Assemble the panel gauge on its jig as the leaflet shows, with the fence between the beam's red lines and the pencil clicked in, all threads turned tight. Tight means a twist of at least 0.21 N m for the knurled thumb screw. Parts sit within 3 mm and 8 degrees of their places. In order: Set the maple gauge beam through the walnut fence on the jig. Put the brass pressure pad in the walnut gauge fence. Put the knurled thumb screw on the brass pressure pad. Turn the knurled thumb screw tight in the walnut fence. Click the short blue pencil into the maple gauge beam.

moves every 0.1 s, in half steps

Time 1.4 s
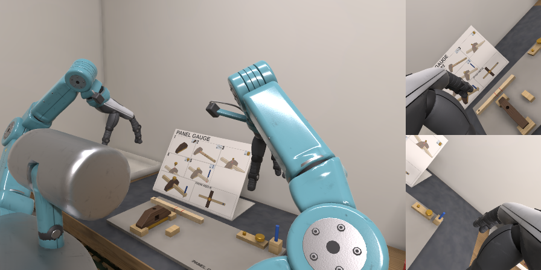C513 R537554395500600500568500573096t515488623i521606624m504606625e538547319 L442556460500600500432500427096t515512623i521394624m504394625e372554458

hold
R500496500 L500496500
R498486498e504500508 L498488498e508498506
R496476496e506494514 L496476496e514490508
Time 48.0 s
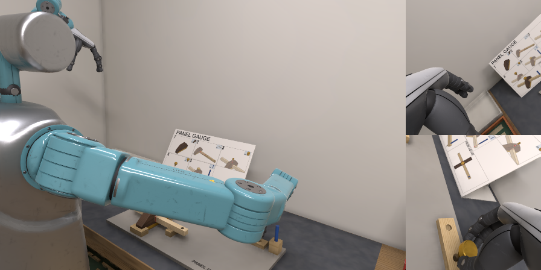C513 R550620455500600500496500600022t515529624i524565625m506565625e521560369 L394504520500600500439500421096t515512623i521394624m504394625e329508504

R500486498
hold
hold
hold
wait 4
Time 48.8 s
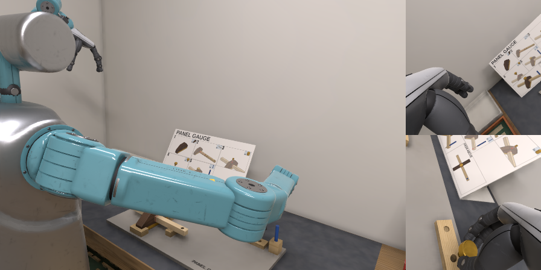C513 R550618455500600500496500600022t515529624i524565625m506565625e521559369 L394504520500600500439500421096t515512623i521394624m504394625e329508504

R494484502500484500500
R484468505500468500500
R456468513500462500500e502488512
R427478520500462500500e502490510
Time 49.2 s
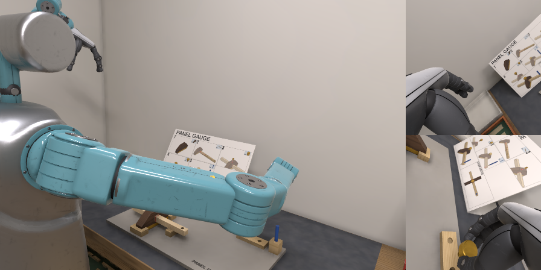C513 R543613457501600500474500596022t515529624i524565625m506565625e521558371 L394504520500600500439500421096t515512623i521394624m504394625e329508504

R409486525500462502500e500496512
R403490527500462502500
R401492527500462500500
R401490527500462500500
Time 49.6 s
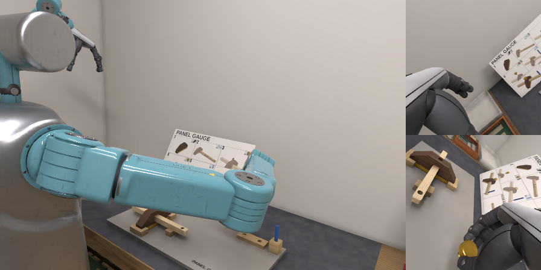C513 R523611462501600500448500585022t515529624i524565625m506565625e521558374 L394504520500600500439500421096t515512623i521394624m504394625e329508504

R401490529500462502500
R401490529500462502500
R401490527500462500500e491500546
R401490527500462500500e488498550
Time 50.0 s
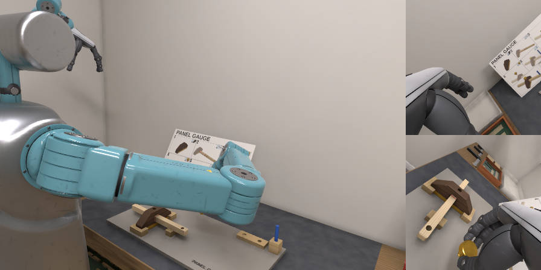C513 R501609468501600500426500567022t515529624i524565625m506565625e519559382 L394504520500600500439500421096t515512623i521394624m504394625e329507504

R401490527500462502500t501515496i498492498e486498556
R403492527500462502500
R413496525500462500500
R423498522500462500500
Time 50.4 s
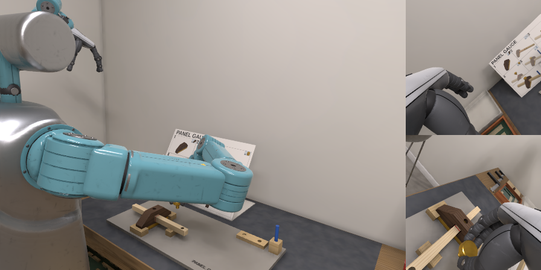C513 R484608473500600500411500546022t515529624i523565625m506565625e516559395 L394504520500600500439500421096t515512623i521394624m504394625e329507504

R435500518500462502500
R443502516500462502500
R449506516500462500500
R452506514500462500500
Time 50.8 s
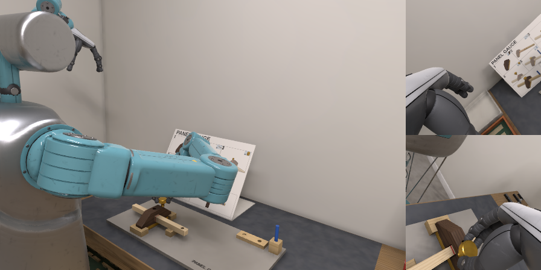C513 R470609477500600500401500516022t515529624i523565625m506565625e509561407 L394504520500600500439500421096t515512623i521394624m504394625e329507504

R456504513500462500500
R464504511500458500500
R480506505500438498500
R492506502500416498500e436480570
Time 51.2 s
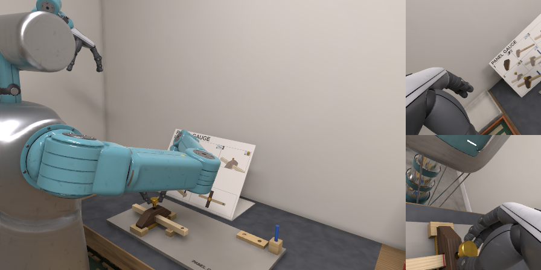C513 R463610479500600500403500475022t515529624i523565625m506565625e500560418 L394504520500600500439500421096t515512623i521394624m504394625e329507504

R498504502500406500500e424474574
R500502500500410500500
R500500498500442500500
hold
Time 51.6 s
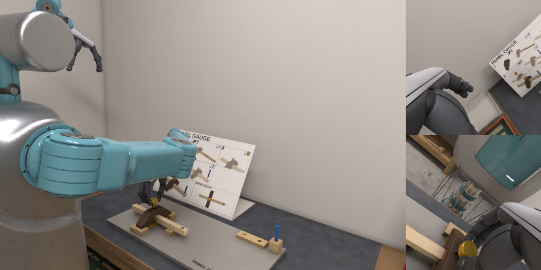C513 R463610479499600500428499430022t515529624i523565625m506565625e486556430 L394504520500600500439500421096t515512623i521394624m504394625e329507504

R502500500500496498500
hold
hold
R500504500
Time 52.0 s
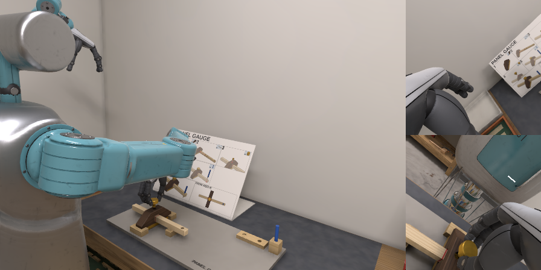C513 R463610479500600500429500430022t515529624i523565625m506565625e485556431 L394504520500600500439500421096t515512623i521394624m504394625e329507504

R502510500
R502510500
R500508500e500494502
R500506500e502492502
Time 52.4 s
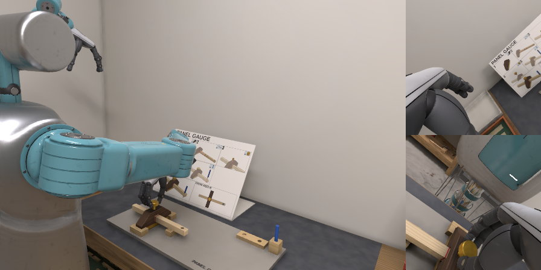C513 R463612479500600500429500430022t515528624i523565625m506565625e485556431 L394504520500600500439500421096t515512623i521394624m504394625e329507504

R500504500e500494502
Re500498500
R500502500500508500500
R500504500500542500500
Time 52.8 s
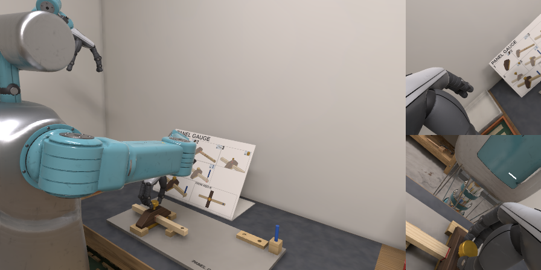C513 R463613479500600500425500434022t515528624i523565625m506565625e486556431 L394504520500600500439500421096t515512623i521394624m504394625e329507504

R500504500500580500500
R502504500500600500500
R502504500500604500500
R500504500502604500500e575512412
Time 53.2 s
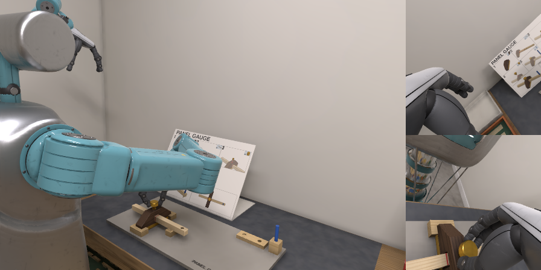C513 R463613479501600500400501499021t515528624i523565625m506565625e501560417 L394504520500600500439500421096t515512623i521394624m504394625e329507504

R502504500502604500500
R502504500500600502500
R502504500500596502500
R502502500502590502500e529480455
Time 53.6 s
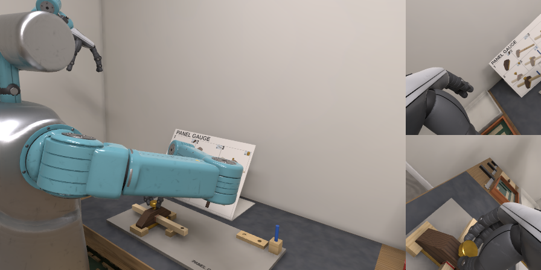C513 R463613479501600499424501566021t515528624i523565625m506565625e512559402 L394504520500600500439500421096t515512623i521394624m504394625e329507504

R500502500502584500500
R500504498500580500500
R500504498500584500500
R500504500500588500500e492520508
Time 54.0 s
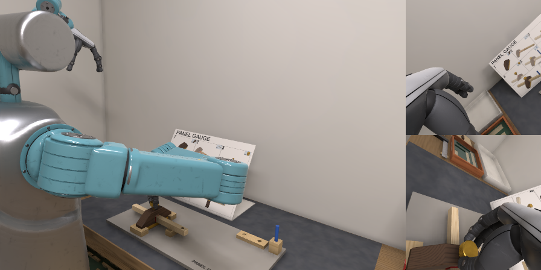C513 R463613479500600499476501597022t514528624i523565625m506565625e514558398 L394504520500600500439500421096t515512623i521394624m504394625e329507504

R500504500502594500500
R500504500502600500500
R500504500500604500500e456532557
R500504500498604500500
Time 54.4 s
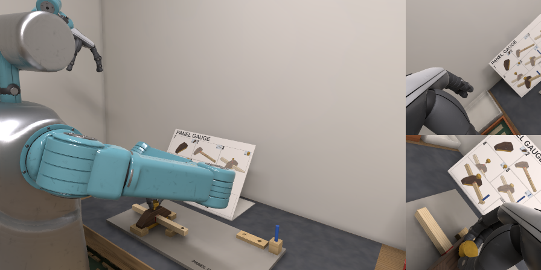C513 R463613479499600500547500588022t514528624i523565625m506565625e508564406 L394504520500600500439500421096t515512623i521394624m504394625e329507504

R500504500498604498500
R500504500498604498500m501494499e432510572
R500504500498604498500e438472574
R500504500498602498500e442452572
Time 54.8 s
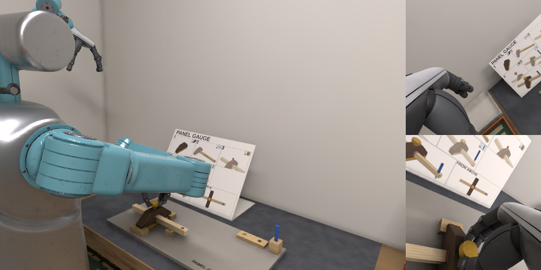C513 R463613479499600500592501540022t514528624i523564625m507565625e495565421 L394504520500600500439500421096t515512623i521394624m504394625e329507504

R500504500498602498500e442440566
R500502500500598500500e444440556
R500502500500566500500e463462533
hold
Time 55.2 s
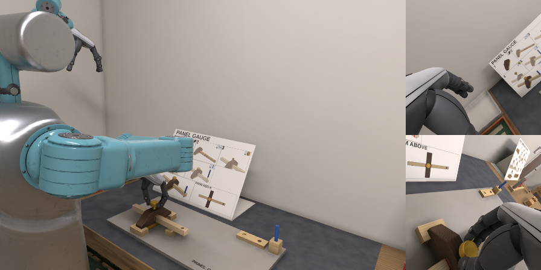C513 R463613479500600501597500476022t513528624i523565625m507566625e485554431 L394504520500600500439500421096t515512623i521394624m504394625e329507504

R500502500498506500500
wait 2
Rt503513497i499494498m500494498
Rt501505499i500498499m500498499
Rt500499500i500501500m500501500
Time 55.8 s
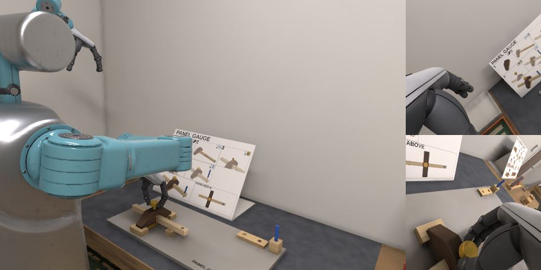C513 R463613479501600500597499475022t513528624i524565625m507566625e484554432 L394504520500600500439500421096t515512623i521394624m504394625e329507504

R500504500500492502500t500499500
R500502500500454502500t500498500i500502500m500502500e524468491
R500500500500412500500t500498500i500502500m500502500e547446477
R500498498500392500500t500495500i500505500m500505500
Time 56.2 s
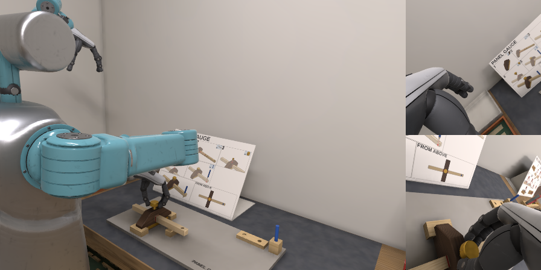C513 R463613480500600500600500498026t513526624i524567625m507568626e489548430 L394504520500600500439500421096t515512623i521394624m504394625e329507504

R500500498500388500500t501494500i500505500m500505500
R500500500500388500500t501496500
R500500500500390502500t501499500m499501500
R500498498500390502500e564474428
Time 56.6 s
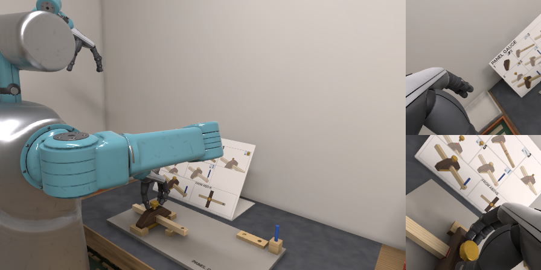C513 R463613479501600500569500572036t514521624i524572625m507573626e504542418 L394504520500600500439500421096t515512623i521394624m504394625e329507504

R500498498500390502500
R502498500500392502500t501500500e540468441
R502500502500398502500
R502498502502418502500e505452484
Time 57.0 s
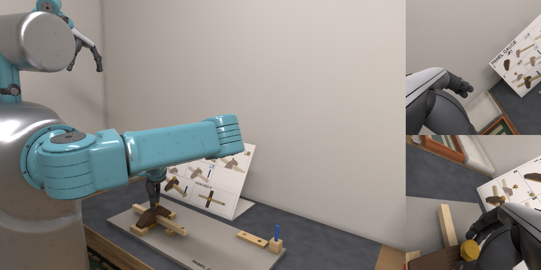C513 R463614478501600499486501599036t515521624i524572625m506572626e512535406 L394504520500600500439500421096t515512623i521394624m504394625e329508504

R502496504502442502500
R502498504500454502500
R502500502500458500500e488474512
R504498504500460500500e506518496
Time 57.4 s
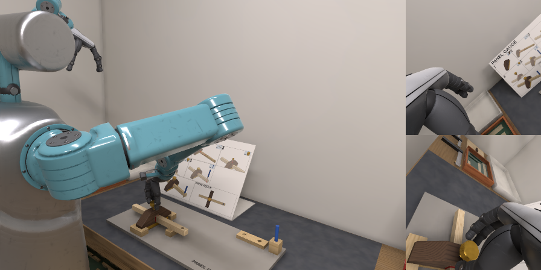C513 R463613479500600500450500586036t515521624i524572625m506572626e510527408 L394504520500600500439500421096t515512623i521394624m504394625e329507504

R502498504500452500500e520568485
R500500500500442500500e521598483
R500502498500436500500e506600494
R502502500500428500500e488592514
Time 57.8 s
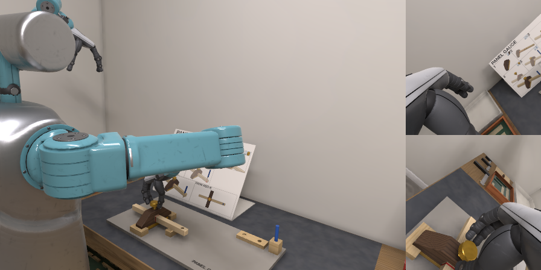C513 R463613479500600500420501560036t515521624i524572625m506572626e513544405 L394504520500600500439500421096t515512623i521394624m504394625e329507504

R500500500500410500500
R500500500500394500500
R500500502500388500500
R498500500500388500500
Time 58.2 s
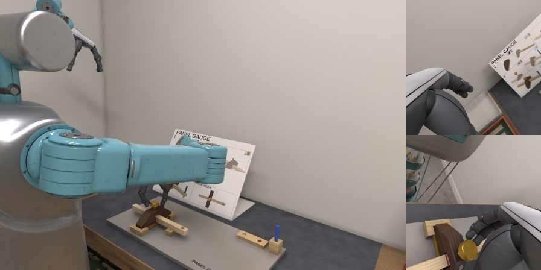C513 R463613479499600500400499491036t515521624i524572625m506572626e502554417 L394504520500600500439500421096t515512623i521394624m504394625e329507504

R498500500500386498500e403490589
R500498502500400498500
R500496502500442496500
R502500500
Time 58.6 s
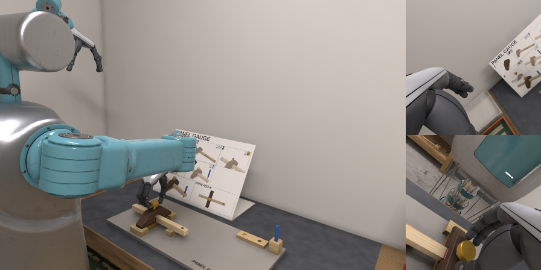C513 R463613479498600500427498432036t515521624i524572625m506572626e486553431 L394504520500600500439500421096t515512623i521394624m504394625e329507504

hold
Rt500504500i500497500m500496500
Rt500505500i500496500m500495500
Rt500505500i500496500m500495500
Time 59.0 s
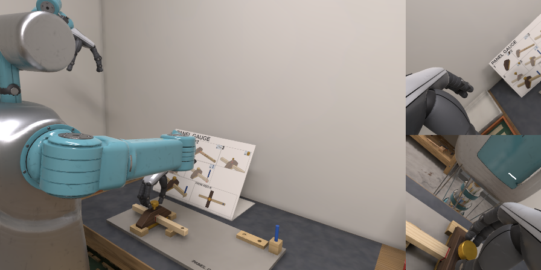C513 R463613479500600500427500431031t515524624i524570625m506570626e486553431 L394504520500600500439500421096t515512623i521394624m504394625e329507504

Rt500504500i500496500m500495500
Rt500504500i500496500m500495500
Rt500499500i500496500m500494500
Rt500501499i499500500m500499499
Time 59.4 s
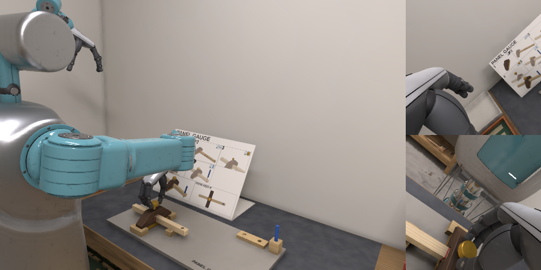C513 R463613479500600500427500431025t515525625i524566625m506565626e486553431 L394504520500600500439500421096t515512623i521394624m504394625e329507504

Rt500507498i500498499m500497498
Rt501513497i499497499m500496498
Rt501510498
R500500500500514500500
R500500500500554500500i500496499m500495498
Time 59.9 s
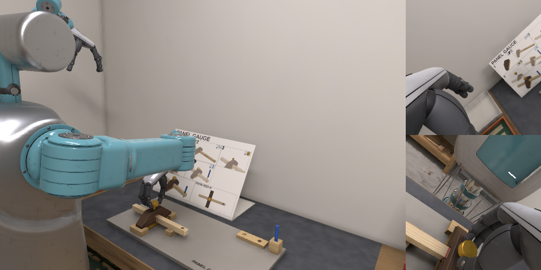C513 R463613479500600500425500434023t515528624i523566625m506565626e487553431 L394504520500600500439500421096t515512623i521394624m504394625e329507504

R500500500500592500500e584504435
R502500498500610500500t501510498
R502500498500614500500t501511497i499495499m500494498e587496413
R500500500502614502500t501512497
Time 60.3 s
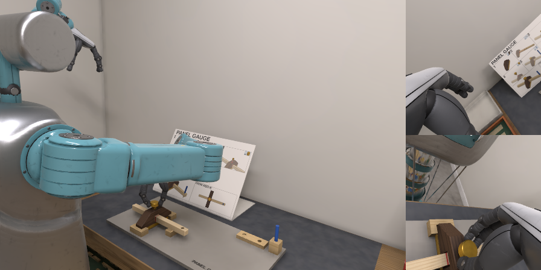C513 R463613479501600499400501492023t515528624i524566625m506565625e504553415 L394504520500600500439500421096t515512623i521394624m504394625e329507504

R500500500502608502500e558470426
R500500500502590502500
R500500500502576502500e523450471
R500500500500570502500
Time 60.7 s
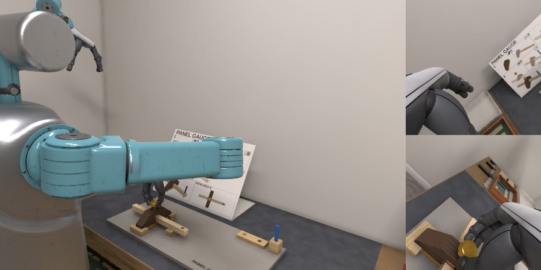C513 R463613479501600500420501560022t515528624i524566625m507565625e513545404 L394504520500600500439500421096t515512623i521394624m504394625e329508504

R500500498500566502500e506458490
R498500498500562500500e502492494
R498500500500562500500
R498500500500568500500
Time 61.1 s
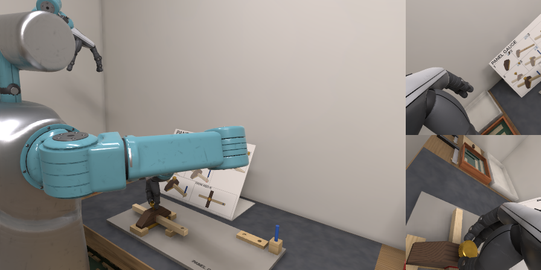C513 R463613479500600500462501593022t514528624i524566625m506565625e514542402 L394504520500600500439500421096t515512623i521394624m504394625e329507504

R498502500500582500500
R500500502500596500500
R500500502500606500500
R500500502500610500500t503512497m499493497e452532567
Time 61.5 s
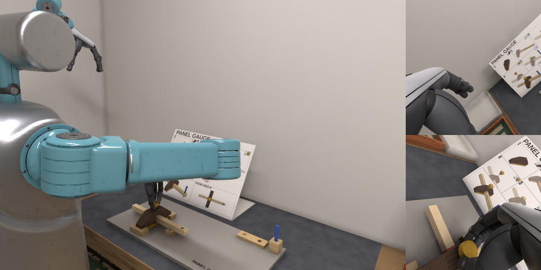C513 R463613479499600499528501596022t514528624i524565625m506565625e511550407 L394504520500600500439500421096t515512623i521394624m504394625e329507504

R500500502500612498500
R500500502500614498500e430530574
R500500502498614498500e424518572
R500502500496614498500e424484570
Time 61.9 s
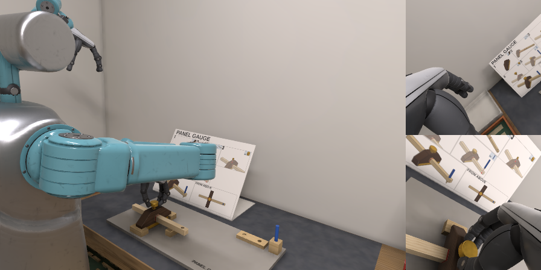C513 R463613479499600501589501545022t515528624i524565625m506565625e497555422 L394504520500600500439500421096t515512623i521394624m504394625e329507504

R500500500498614498500e426474562
R500500500498606498500t502509498i500496499m500496499
R500500500498568500500t501503500i500499500m500498500
R500500498498526500500t500499500i500501500m500501500
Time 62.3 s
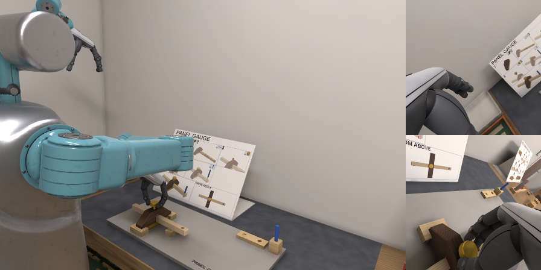C513 R463613479500600501598500480022t514528624i524565625m506565625e485554432 L394504520500600500439500421096t515512623i521394624m504394625e329507504

R500500498498506500500t501499500i500502500
Rt501499500i500503500m500502500
Rt501498500i500503500m500502500
Rt500496500i500504500m500505500
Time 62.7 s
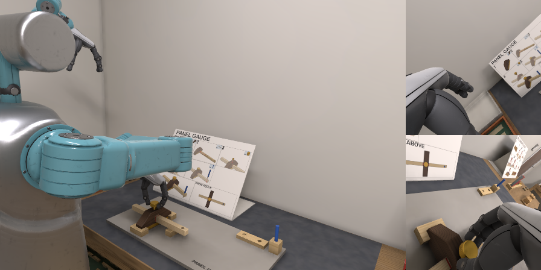C513 R463613479500600500597500474028t515525624i524569625m506568626e484554432 L394504520500600500439500421096t515512623i521394624m504394625e329507504

R500500500t500496500i500504500m500506499
Rm501504500
R500500500500492500500e504490500
R500500500500454500500t501499500e522460493
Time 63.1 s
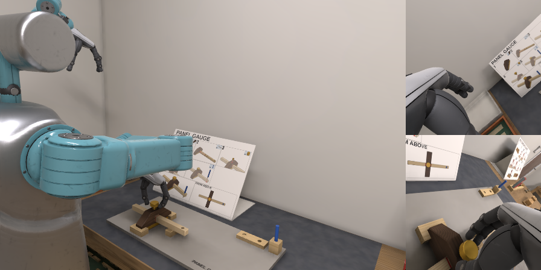C513 R463613479500600500598500481035t514522624i524572625m506573625e484553432 L394504520500600500439500421096t515512623i521394624m504394625e329508504

R500500500500412500500e547446477
R500500498500392500500
R500500498500390500500
R500498500500390502500
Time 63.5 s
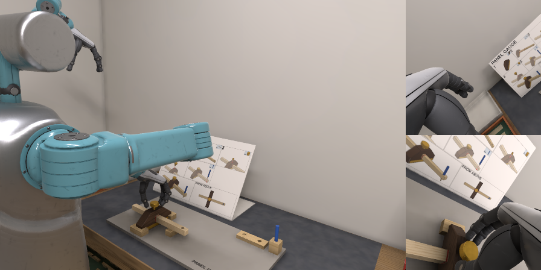C513 R463613479500600500588500547036t515522624i524572625m507573625e496544425 L394504520500600500439500421096t515512623i521394624m504394625e329507504

R500500500500388502500
R502500498500388500500e564474428
R502498498500390500500
R500500500500390502500e540466441
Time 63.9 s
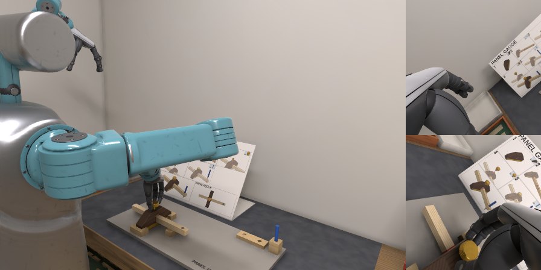C513 R463613479501600499515501599036t515522624i524572625m507573625e509539411 L394504520500600500439500421096t515512623i521394624m504394625e329508504

R500500500500394504500
R502498502500418502500
R504498504502444502500
R502498504500458502500
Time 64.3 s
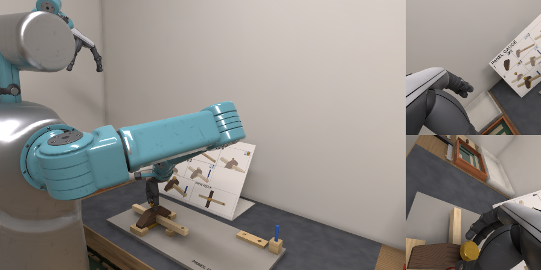C513 R463613479500600500460500592036t515522624i524572625m507573625e511530406 L394504520500600500439500421096t515512623i521394624m504394625e329507504

R502498502500460500500
R502498504500460500500
R502500504500454500500e518558487
R502502500500444500500e525600479
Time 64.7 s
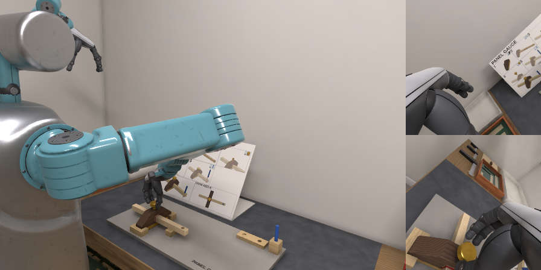C513 R463613479500600500433501574036t515521624i524572625m507573625e511532407 L394504520500600500439500421096t515512623i521394624m504394625e329507504

R502502498500436500500e512606488
R502500498500430500500e492594510
R500500500500412500500
R500500500500396500500
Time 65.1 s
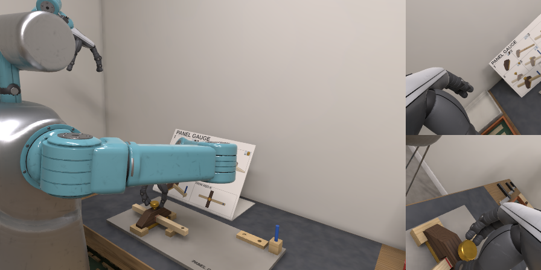C513 R464613479500600500403500524036t515521624i524572625m507573625e510551408 L394504520500600500439500421096t515512623i521394624m504394625e329507504

R498502500500388500500
R500502502500386500500
R500500502500386498500
R498498502500398498500e406486575
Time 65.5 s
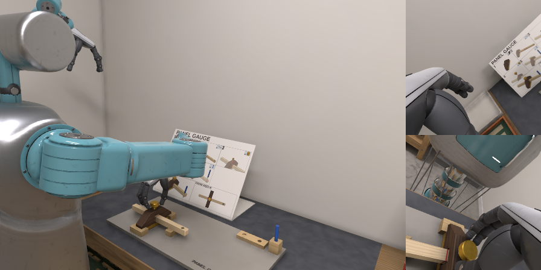C513 R463613479498600500416499445036t515521624i524572625m507573625e493555426 L394504520500600500439500421096t515512623i521394624m504394625e329507504

R500498502500438496500
R502498502500478496500
hold
R502500500t500503500i500497500m500496500
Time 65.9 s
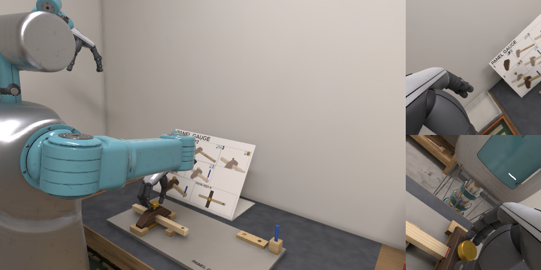C513 R463613479499600500428499431036t515521624i524572625m507573625e486553431 L394504520500600500439500421096t515512623i521394624m504394625e329507504

Rt500505500i500495500m500495500
Rm500495500
Rt500504500i500495500m500495500
Rt500504500i500495500m500495500
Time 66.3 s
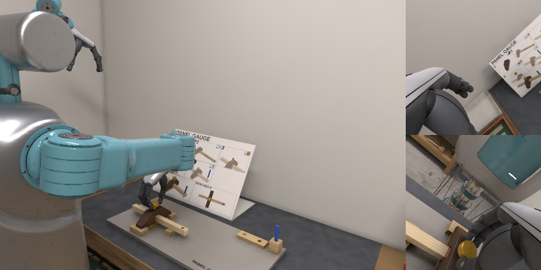C513 R463613479500600500427500431025t515526624i524567625m507567626e486553431 L394504520500600500439500421096t515512623i521394624m504394625e329507504

Rt500501500i500495500m500495500
Rt500503499i500499499m500498499
Rt500508498i499497499m500497498
Rt501513496i499495498m499495497
Rt501513497
R500500500500510500500i499493498m500493498
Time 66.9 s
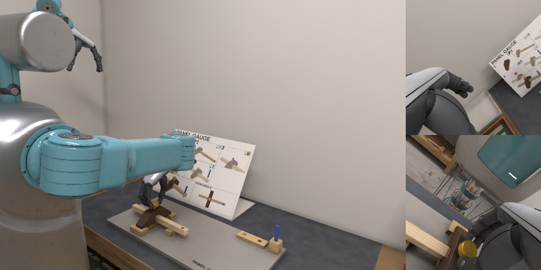C513 R463613479500600500427500431022t515528624i524565625m506565625e486553431 L394504520500600500439500421096t515512623i521394624m504394625e329507504

R500500500500550500500
R500500500500590500500e582504439
R502502498500610500500
R502502498500614500500
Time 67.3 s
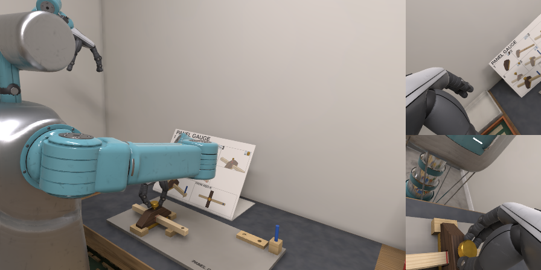C513 R463613479501600500401501490022t515528624i524565625m507565625e500554420 L394504520500600500439500421096t515512623i521394624m504394625e329507504

R500500500500614500500e575488414
R500500500502608502500e560468426
R500500500502592502500
R500500498500578502500e525450465
